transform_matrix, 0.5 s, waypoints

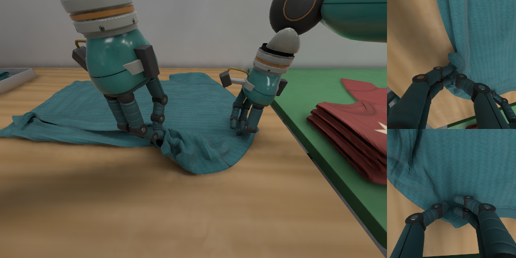R 455 -117 17, 1 13 -99, 100 -3 1, 5, tips 0 -12 144, 12 12 146, -12 9 144. L 378 71 85, 7 -10 -99, 91 -40 11, 0, tips 0 5 146, 12 -6 147, -12 -5 147. Base. Head 0 42. Camera 191 0 250, 74 0 -67, 0 -100 0
right matrix: 0.030 0.999 0.013 0.455 0.991 -0.032 0.133 -0.117 0.134 0.009 -0.991 0.017; gripper: 0.005; thumb: 0.000 -0.012 0.144; index: 0.012 0.012 0.146; middle: -0.012 0.009 0.144
left matrix: 0.412 0.909 0.070 0.378 0.909 -0.404 -0.101 0.071 -0.063 0.105 -0.992 0.085; gripper: 0.000; thumb: 0.000 0.005 0.146; index: 0.012 -0.006 0.147; middle: -0.012 -0.005 0.147
base: 0.000 0.000 0.000
head: 0.002 0.732

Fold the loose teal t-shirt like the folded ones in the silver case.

right matrix: 0.034 0.999 0.010 0.453 0.991 -0.035 0.127 -0.117 0.127 0.006 -0.992 0.012; gripper: 0.009; thumb: 0.000 -0.014 0.145; index: 0.012 0.012 0.147; middle: -0.012 0.012 0.147
left matrix: 0.392 0.919 0.047 0.382 0.918 -0.387 -0.087 0.075 -0.062 0.077 -0.995 0.097; thumb: 0.000 -0.027 0.124; index: 0.012 0.018 0.132; middle: -0.012 0.020 0.132
